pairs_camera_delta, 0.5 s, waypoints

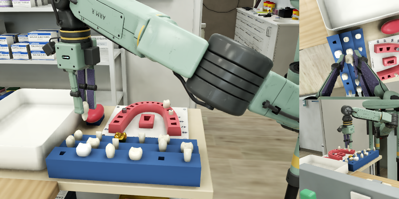R -157 9 643, 0 92 38, 34 -36 87, 22. Base. Camera 402, -1 -92 -38

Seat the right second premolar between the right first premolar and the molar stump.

position x=+145 y=-44 z=+137 rotation rx=+0.3 ry=+30.9 rz=+12.0 grip=-6 | base forward=+0 left=+0 turn_left=+0.0
